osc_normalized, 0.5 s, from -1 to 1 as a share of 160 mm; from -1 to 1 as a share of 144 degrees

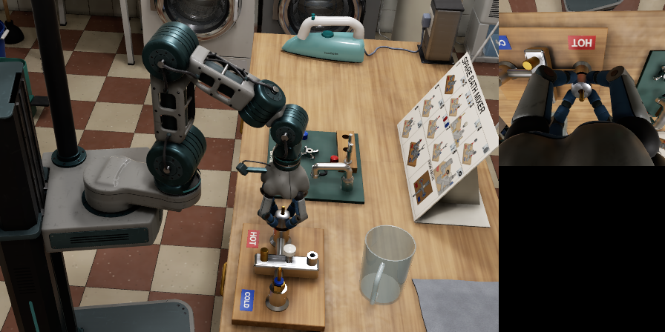R 451 -154 104, 0 0 -100, 83 55 0, 31, tips 0 -25 157, 24 0 157, 0 26 157, -26 0 157. Base. Camera 187 -1316 1221, 12 77 -63, 99 -13 3

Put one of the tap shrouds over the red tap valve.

[-0.001, 0.001, -0.069, 0.000, 0.000, 0.000, 0.80, 0.000, 0.000, 0.000, 0.000, 0.000, 0.000, 0.000, 0.000, 0.000, 0.000, 0.000, 0.000, 0.000, 0.000, 0.000]
